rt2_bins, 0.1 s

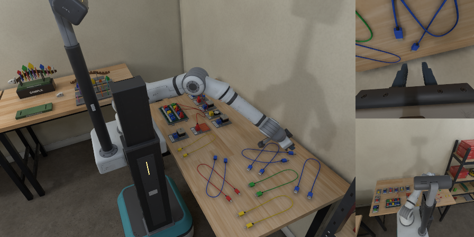R -401 -670 85, -1 -68 -74, 99 -13 11, 31. Base. Camera -989 101 910, 76 -27 -60, -38 -92 -7

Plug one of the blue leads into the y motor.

0 128 128 128 128 128 128 183 128 128 128
